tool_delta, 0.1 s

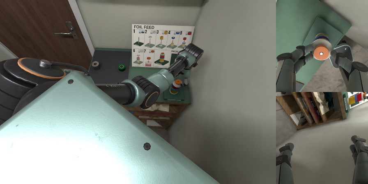R 215 795 -93, 21 52 83, 38 -82 43, 126, tips 0 -75 146, 12 74 147, -12 74 147. L 250 676 444, 0 100 1, 43 1 -90, 39, tips 0 28 146, 12 -27 147, -12 -28 147. Base. Head 39 61. Camera 822, 0 88 48, 100 0 0

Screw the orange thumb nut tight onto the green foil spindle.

R500500500500500500500t500500500 L500499499500500443501t500500500i500500500m500500500 B500500500
